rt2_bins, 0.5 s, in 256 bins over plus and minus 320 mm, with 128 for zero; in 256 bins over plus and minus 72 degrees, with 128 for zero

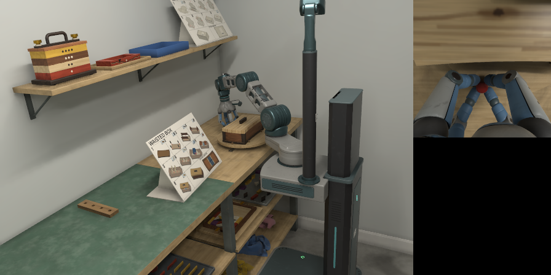R 593 -354 59, -12 -1 -99, 69 72 -9, 18, tips 0 -19 158, 18 0 157, 0 18 157, -19 0 157. Base. Camera -497 1548 817, 52 -78 -35, -85 -52 -9

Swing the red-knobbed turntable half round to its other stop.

0 127 125 128 128 128 126 226 128 124 130 133 128 130 128 133 130 122 128 130 128 128 128
